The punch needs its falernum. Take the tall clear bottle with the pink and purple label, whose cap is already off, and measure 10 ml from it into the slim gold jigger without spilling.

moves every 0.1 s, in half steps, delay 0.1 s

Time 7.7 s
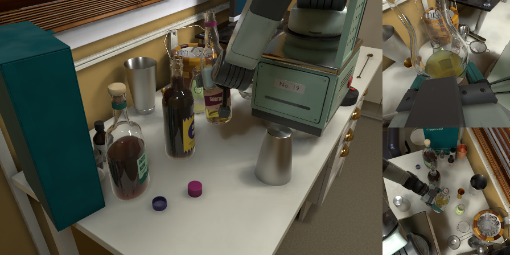C534 R515598461490552585598489518078e549492395

R500488507495502496500
R499492504497502498500
hold
R500494500498500499500
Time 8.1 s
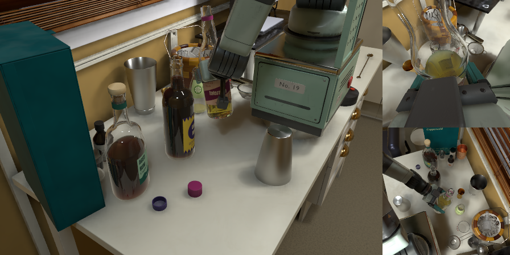C534 R515596463493555583598487517078e547489398

hold
R500496497
hold
R498494499498500499500
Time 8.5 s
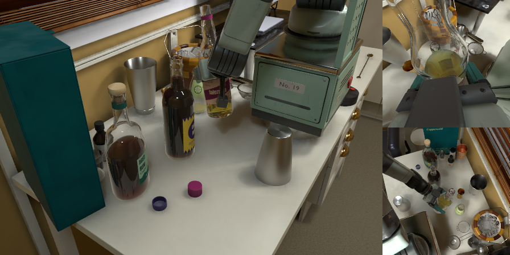C534 R515596463493555583598487517078e547489398

R499492502495500496500
R495488504493500493500
R492484504491502491500
R488478506487502488500
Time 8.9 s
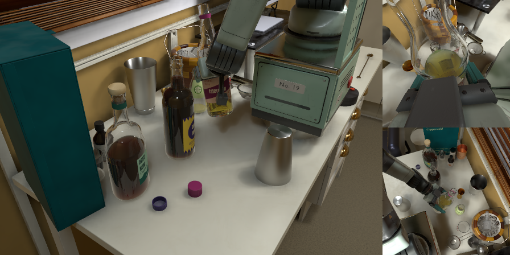C534 R514595464495558581597484518078e545484403

R487474508483502486500
R486470509480504483500
R483468510477504481500
R480464510472502480500
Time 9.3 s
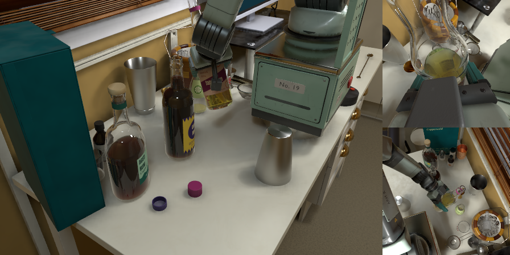C534 R511590466504568573595475518078e540473418

R481464509473502483500
R484462505473500483500
R487462501472498485500
R494460495469494488500
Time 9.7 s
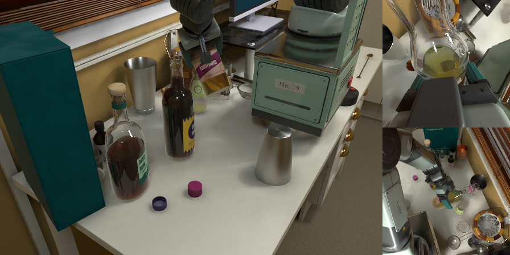C534 R508583468515580558591466524078e539463436

R498462489469492492500
R502466484469490492500
R504472478469488495500
R505484472470486498500
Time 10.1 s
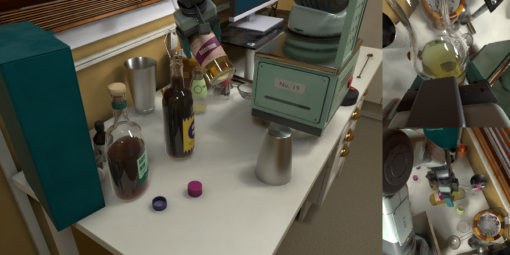C534 R508576465518590539587467537078e546456449

R508496469470484501500
R509512464472484502500
R509528460472482502500
R512546459476480500500
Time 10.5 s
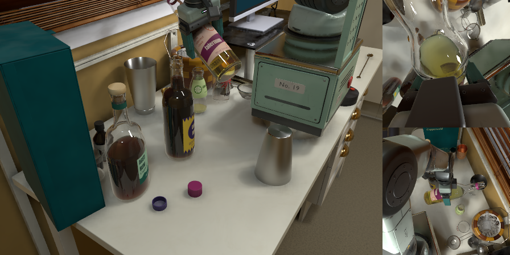C534 R509578458513597521582477553078e548454453

R516560460480480498500
R521568464486482495500
R522566466489482495500
R521564471492484494500
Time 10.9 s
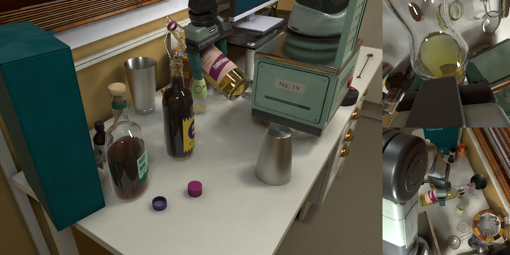C534 R513592450512599511572484567078e537460450

R520558475495486494500
R520550480499488494500
R519542484499490494500
R517534487499492494500
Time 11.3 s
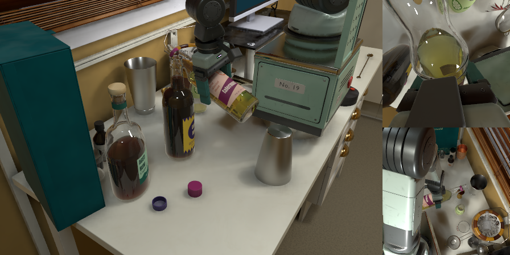C534 R517605445515598510565483574078e527469444

R514528488499492494500
R511522491499494494500
R509516494499496494500
R506508495500496497500
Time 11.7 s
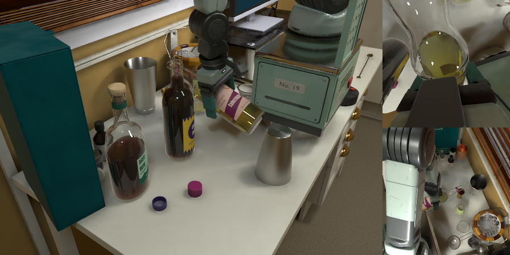C534 R520612443517598511560481578078e522475440

R502502497
R501498498
R500494500500500497500
hold
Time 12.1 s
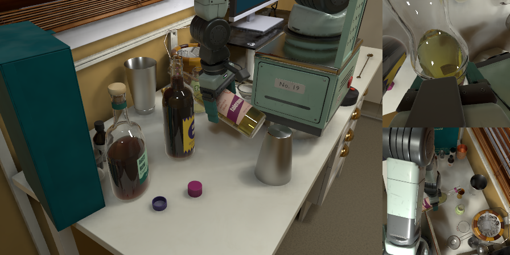C534 R521614443517598511559481578078e521475439

hold
R501494498497500498500
R501496498
R501496498498500496500
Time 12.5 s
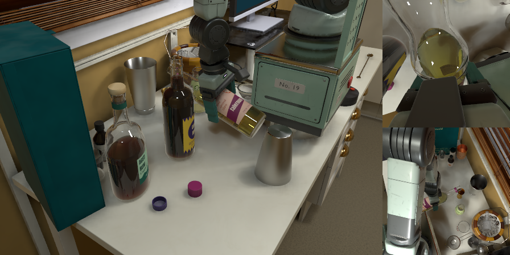C534 R521614443518598510559481579078e521475440

R501498498498500496500
R501498498496500495500
R504500498496500495500
R504500498496500492500
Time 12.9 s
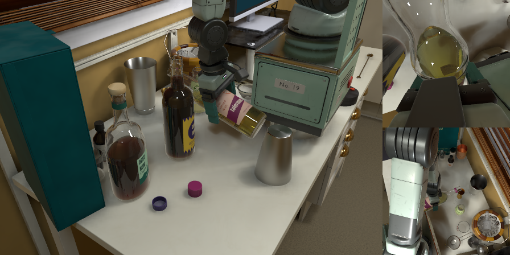C534 R521614442521597509558480579078e519477442

R504500498496500492500
R501500498495500494500
R501500498496500495500
R501498498496502495500
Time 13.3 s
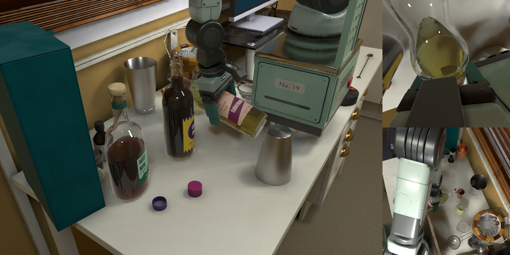C534 R522616442525597506557480580078e516478445

R501496498496502495500
R501496498
R500496500498500496500
R500496500498500496500
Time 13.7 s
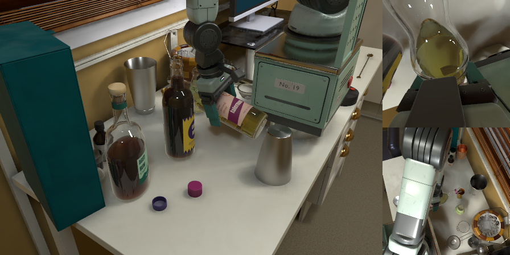C534 R522616442527596505557480579078e515479447

R500496500498500496500
hold
R501496498497500498500
hold
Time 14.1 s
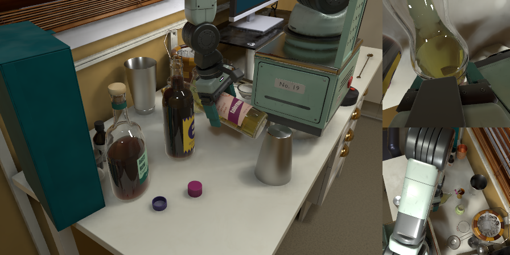C534 R522617442529596504557480580078e514480449

R500494500498500496500
R500494500
R500496500498500496500
hold
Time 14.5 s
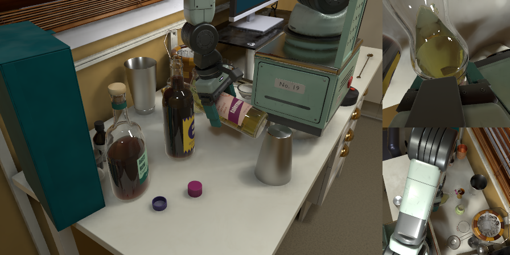C534 R523617442530595503557480580078e513480450

R500496500498500496500
R501496498
hold
R501494498497500498500
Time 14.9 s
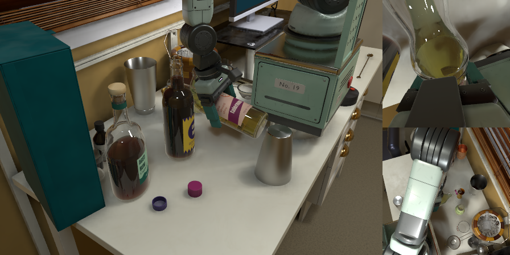C534 R523617442532595502556479580078e512481451

hold
hold
R500494500500500497500
hold
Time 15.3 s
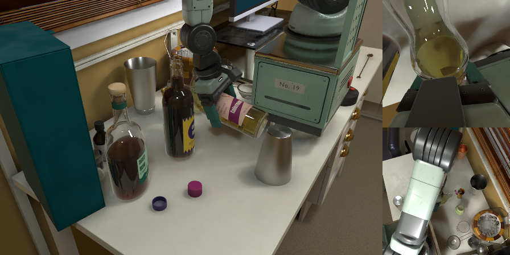C534 R523617442533595501556480580078e512481452

hold
hold
hold
hold
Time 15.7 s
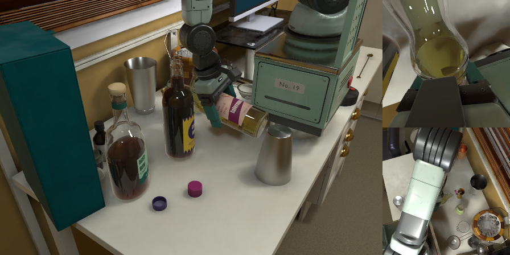C534 R523617442533594501556479580078e512481452

hold
hold
hold
hold
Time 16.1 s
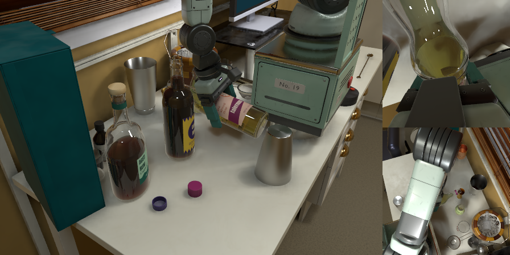C534 R523617442533594501556479580078e512481452

R498492499
hold
R500492500498500499500
R500490500498500496500
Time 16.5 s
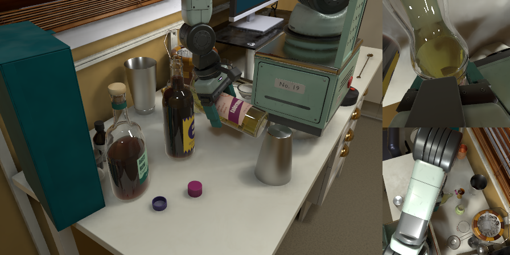C534 R523617441533594501556479580078e512481452

R500490500
R500490500
R501490498497502498500
R501490498
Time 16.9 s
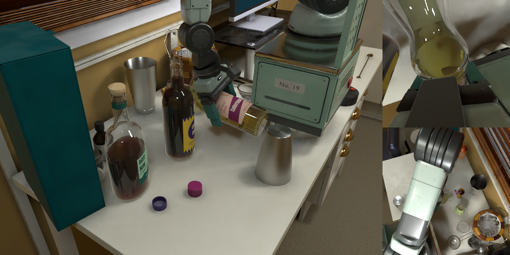C534 R523616441535594500556479580078e512480454

R500490500498500496500
hold
R498492499
R501490498498500496500
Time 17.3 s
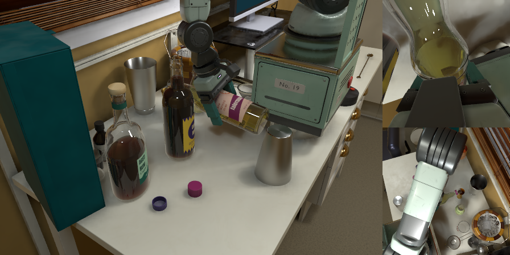C534 R523615441536593499556479580078e512480455

hold
R500490500
R498492499498500499500
R498492499
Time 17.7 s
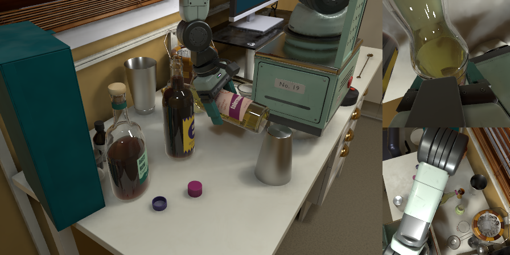C534 R524614441537593498556479580078e512480456

hold
R499492502498500499500
hold
R500494500
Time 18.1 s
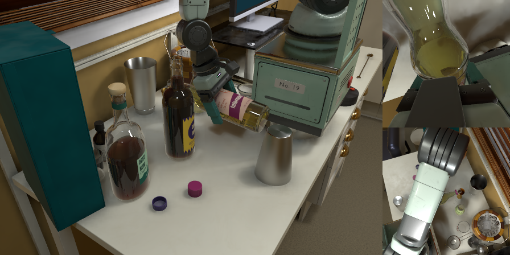C534 R523614441538593498555480581078e512480457

hold
hold
hold
hold
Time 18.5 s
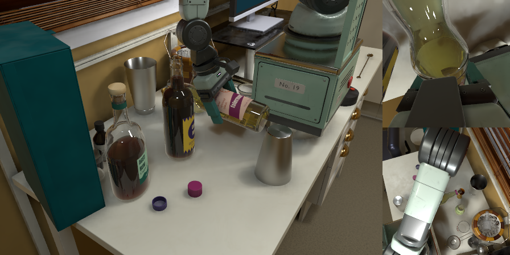C534 R524614441538593497555480581078e512480457

hold
hold
hold
hold
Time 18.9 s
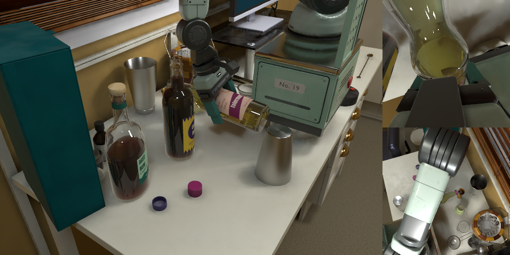C534 R524614441538593497555480581078e512480457

hold
R500494500500500497500
hold
hold
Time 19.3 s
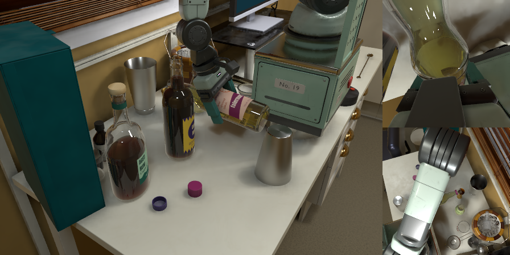C534 R524614441539592498555479581078e512480457

hold
hold
hold
hold
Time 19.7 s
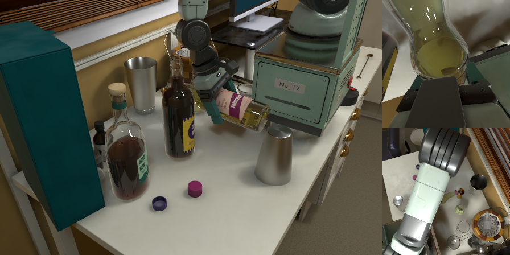C534 R524614441539592498555479581078e512480457

hold
hold
hold
hold
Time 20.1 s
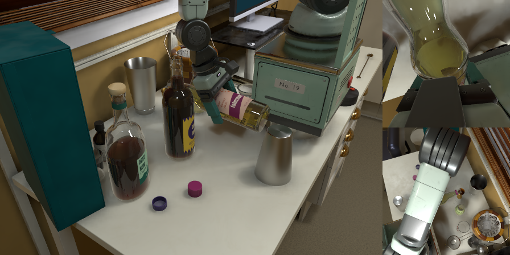C534 R524614441539592498555479581078e512480457

hold
hold
hold
hold
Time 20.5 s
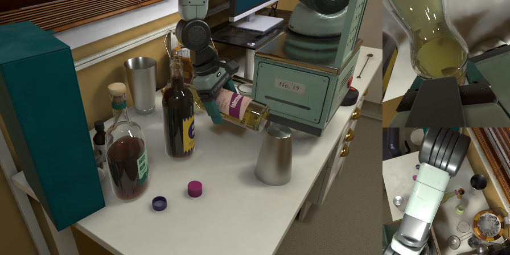C534 R524614441539592498555479581078e512480457

hold
R498492499
R498492499498500499500
hold
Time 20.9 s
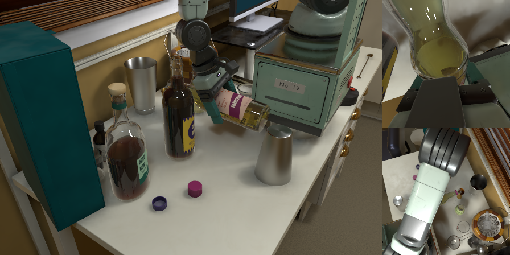C534 R524614441539592497555479581078e512480457

hold
hold
hold
hold
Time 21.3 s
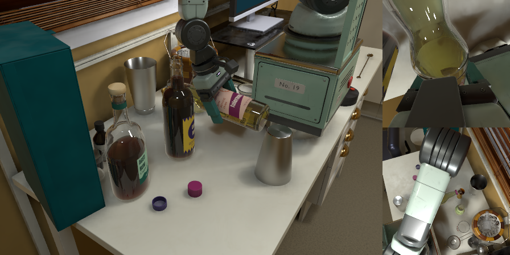C534 R523614441539592497555479581078e512480457

hold
hold
R499496502500500500500
hold
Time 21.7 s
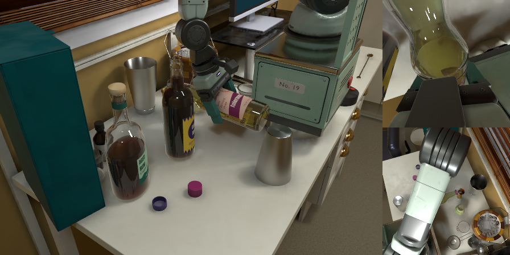C534 R523614441539592497555479581078e512480457

hold
hold
hold
hold
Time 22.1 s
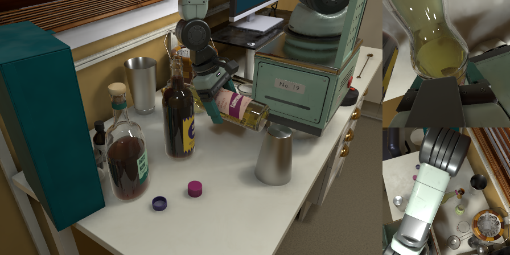C534 R523614441539592497555479581078e512480457

hold
hold
hold
hold
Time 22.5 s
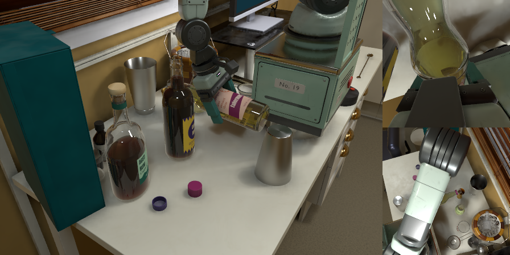C534 R523614441539592497555479581078e512480457

hold
hold
hold
hold
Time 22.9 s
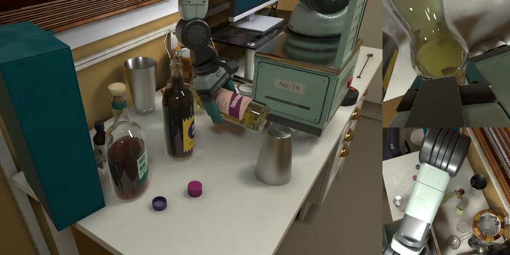C534 R523614441539592497555479581078e512480457

hold
hold
hold
hold
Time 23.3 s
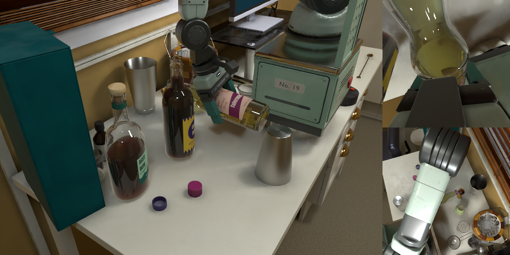C534 R523614441539592497555479581078e512480457

hold
hold
hold
hold
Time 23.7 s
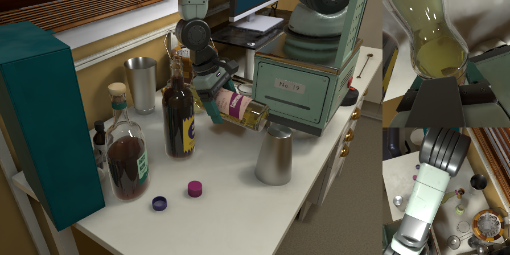C534 R523614441539592497555479581078e512480457

hold
hold
hold
hold
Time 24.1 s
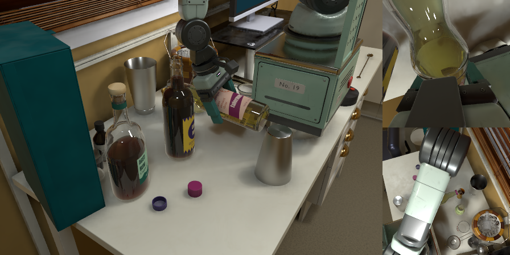C534 R523614441539592497555479581078e512480457

hold
hold
hold
hold
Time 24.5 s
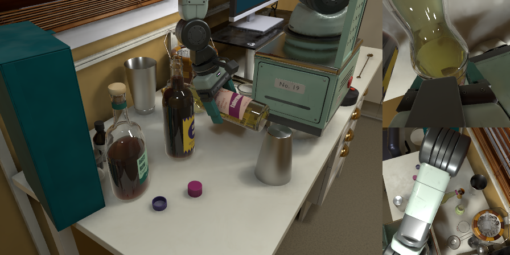C534 R523614441539592497555479581078e512480457

hold
hold
hold
hold
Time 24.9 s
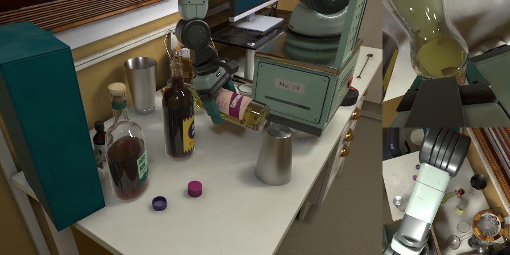C534 R523614441539592497555479581078e512480457

hold
hold
hold
hold
